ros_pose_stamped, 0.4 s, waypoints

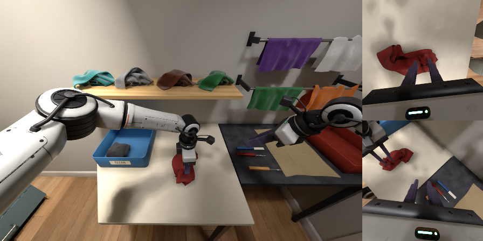R 496 -290 201, 41 33 -85, 62 -79 -1, 30. L 471 -27 53, 0 0 -100, -100 -6 0, 34. Base. Head 0 38. Camera 156 0 577, 79 0 -61, 0 -100 0
right_pose: {position: {x: 0.4964, y: -0.2901, z: 0.2007}, orientation: {x: -0.909, y: -0.313, z: -0.258, w: 0.093}}
right_gripper: {position: 0.0298}
left_pose: {position: {x: 0.4708, y: -0.0267, z: 0.0530}, orientation: {x: -0.728, y: 0.686, z: 0.002, w: 0.000}}
left_gripper: {position: 0.0340}
base: {forward: 0.0000, left: 0.0000, turn_left: 0.000}
head: {pan: -0.002, tilt: 0.659}

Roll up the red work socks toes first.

right_pose: {position: {x: 0.4964, y: -0.2899, z: 0.2006}, orientation: {x: -0.909, y: -0.313, z: -0.258, w: 0.093}}
left_pose: {position: {x: 0.4708, y: -0.0267, z: 0.0570}, orientation: {x: -0.730, y: 0.683, z: 0.002, w: -0.001}}
